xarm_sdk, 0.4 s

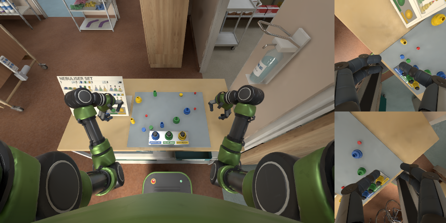R 464 -278 1061, 0 0 -100, -68 -73 0, 44, tips 0 -31 145, 12 30 147, -12 30 147. L 451 292 1066, 0 0 -100, 72 -69 0, 34, tips 0 26 130, 12 -25 131, -12 -25 130. Base. Head 0 60. Camera 99 0 1711, 50 0 -87, 0 -100 0
right.set_servo_cartesian([463.6, -278.3, 1060.7, 179.8, 0.0, -42.8])
right.set_gripper_position(297)
right.move_thumb(0.0, -31.2, 145.3)
right.move_index(11.5, 30.0, 147.0)
right.move_middle(-11.5, 29.9, 146.6)
left.set_servo_cartesian([451.5, 292.1, 1065.8, 179.7, -0.1, 46.1])
left.set_gripper_position(232)
left.move_thumb(0.0, 26.3, 129.7)
left.move_index(11.5, -25.4, 130.8)
left.move_middle(-11.5, -25.1, 130.2)
base.move(0.0, 0.0, 0.0)
head.move(0.0, 60.2)

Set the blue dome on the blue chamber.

right.set_servo_cartesian([527.2, -217.0, 997.3, 179.4, -0.1, -27.8])
right.set_gripper_position(376)
right.move_thumb(0.0, -36.9, 145.2)
right.move_index(11.5, 35.8, 146.8)
right.move_middle(-11.5, 36.1, 146.5)
left.set_servo_cartesian([451.5, 292.3, 1065.9, 179.7, 0.0, 46.1])
left.set_gripper_position(231)
left.move_thumb(0.0, 26.3, 129.6)
left.move_index(11.5, -25.1, 130.7)
left.move_middle(-11.5, -25.2, 130.1)
base.move(0.0, -0.2, 0.0)
head.move(-0.1, 60.2)
